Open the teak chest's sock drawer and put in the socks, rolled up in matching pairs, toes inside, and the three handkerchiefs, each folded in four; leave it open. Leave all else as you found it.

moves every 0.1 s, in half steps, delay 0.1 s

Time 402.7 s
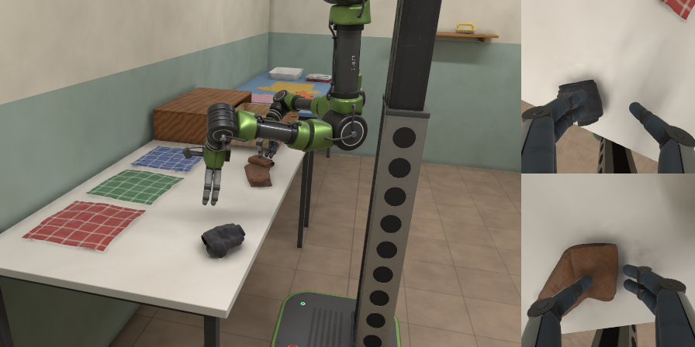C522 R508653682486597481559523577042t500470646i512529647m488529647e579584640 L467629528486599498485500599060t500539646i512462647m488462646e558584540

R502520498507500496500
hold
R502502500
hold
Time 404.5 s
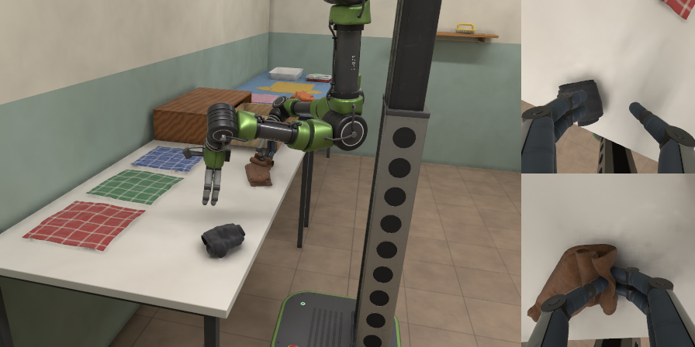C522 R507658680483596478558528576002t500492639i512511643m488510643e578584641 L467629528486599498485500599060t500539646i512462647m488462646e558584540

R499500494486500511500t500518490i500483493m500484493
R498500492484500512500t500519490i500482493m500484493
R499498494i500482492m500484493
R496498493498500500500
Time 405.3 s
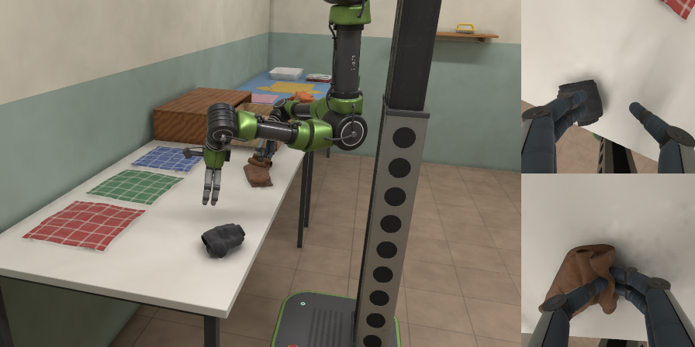C522 R505657678480594473558534575001t500492641i512510644m488510644e577584642 L467629528487599498485500599060t500539646i512462647m488462646e558584540

Rt500521489i500481491m500483492
hold
Rt500521488
Rm500482492
Rt500522488i500480491
hold
Rm500482491
Ri500480490
R502498500503500497500t500522487m500481491
R502496498507500494500
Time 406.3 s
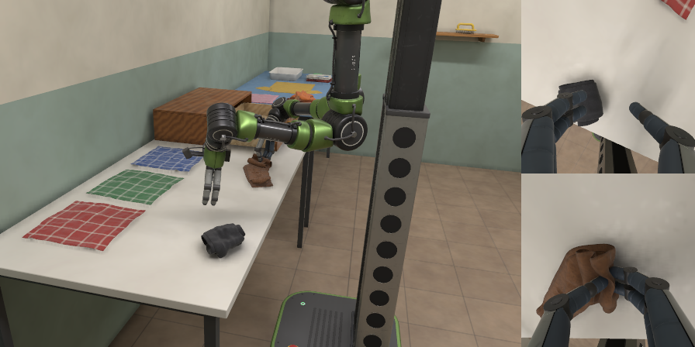C522 R505657677481595475558531575001t500492642i512510645m488510644e578584641 L467629528487599498485500599060t500539646i512462647m488462646e558584540

R500492498512500491500
R499490496514500489500
R499488496518500488500
R499488496519500485500i500479490
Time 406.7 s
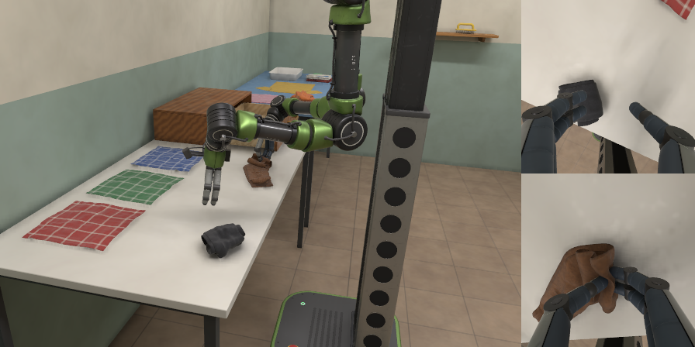C522 R505656677485597481559524577001t500492642i512510645m488510645e579584640 L467629528487599498485500599060t500539646i512462647m488462646e558584540

R499488494521500485500
R497488495523500485500
R499490494523500485500
R497490495523498485500
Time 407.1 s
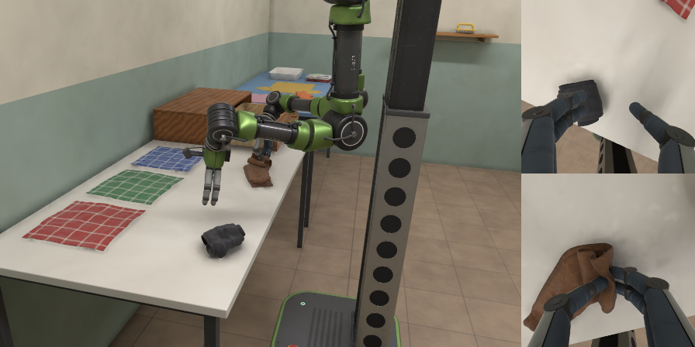C522 R505654677494600492561510579001t500492641i512510645m488510645e582583639 L467629528487599498485500599060t500539646i512462647m488462646e558584540

R497490495521498485500t500522487
R496490493521496485500
R498490492521494485500
R498492492521494485500m500480490
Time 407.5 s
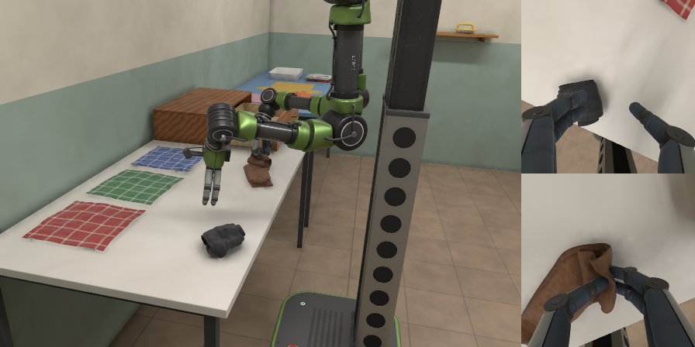C522 R504653676503600505560494580001t500492641i512510645m488510645e583583639 L467629528487599498485500599060t500539646i512462647m488462646e558584540

R496492493521494485500
R496490493521494485500
R496490493523494485500
R496492491523494485500
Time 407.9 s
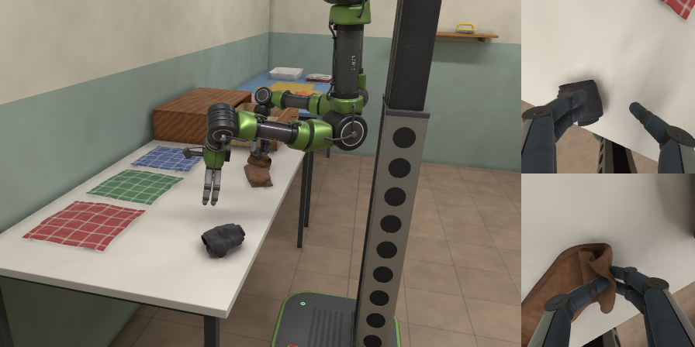C522 R504652675512598518556478580000t500493641i512510645m488510645e583583641 L467629528487599498485500599060t500539646i512462647m488462646e558584540

R496494491521494485500
R498494490521492485500
R498494490522492487500
R498494490522490487500
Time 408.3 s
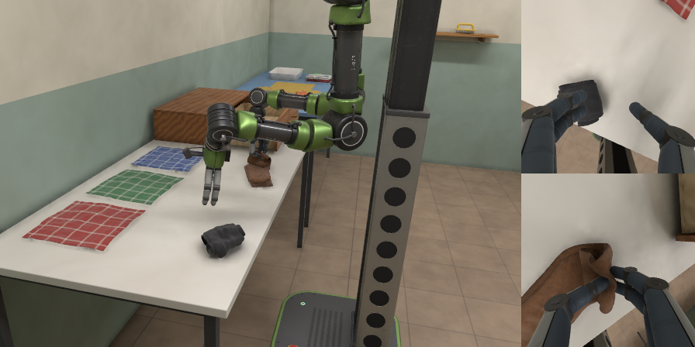C522 R503651674520593531550463578000t500493641i512510646m488510645e582584643 L467629528487599498485500599060t500539646i512462647m488462646e558584540

R498494490522490489500t500521488
R498494490522488489500
R497496488522488489500
R497496488522488489500
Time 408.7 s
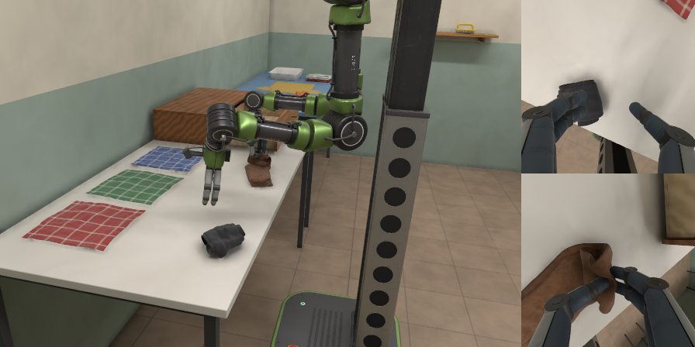C522 R502650673524587544542450575000t500494641i512511646m488510645e580584644 L467629528486599498485500599060t500539646i512462647m488462646e558584540

R497496488522490489500i500478489
R497496488523488491500
R497498486523488491500
R497498486522488489500
